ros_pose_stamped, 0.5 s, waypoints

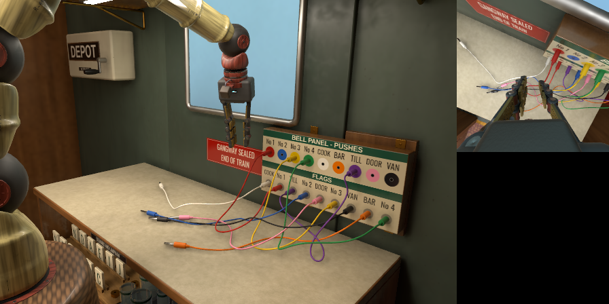R 627 177 263, 15 15 -98, 72 -70 1, 28. Base. Camera 156 -710 486, 43 87 -25, 90 -44 1
pose: {position: {x: 0.6272, y: 0.1773, z: 0.2632}, orientation: {x: -0.916, y: -0.387, z: -0.099, w: 0.039}}
gripper: {position: 0.0279}
base: {forward: 0.0000, left: 0.0000, turn_left: 0.000}

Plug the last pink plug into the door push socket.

pose: {position: {x: 0.5764, y: 0.1989, z: 0.2340}, orientation: {x: -0.757, y: -0.644, z: -0.081, w: 0.067}}
base: {forward: 0.0001, left: 0.0000, turn_left: 0.000}
